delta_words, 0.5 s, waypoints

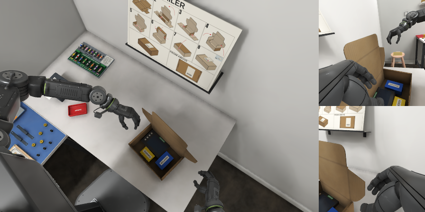R 159 894 42, -47 76 44, 57 -12 81, 26, tips 13 19 105, 17 58 105, 3 58 105, -11 58 103, -23 60 92. L -125 900 257, 18 82 -54, -98 18 -4, 28, tips 13 -18 105, 17 -58 106, 3 -58 105, -11 -59 102, -23 -60 92. Base. Camera 1112, 0 93 37, 100 0 0

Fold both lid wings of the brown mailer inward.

R right 20 down 4 away 48 tipaway 4 cw 10 tipleft 16 close 1t500501500i500499500m501499500r500500500l500499500 L up 5 away 100 tipnear 18 ccw 29 close 3t500498500i500500500m500501499r500501500l500500500 B500500500
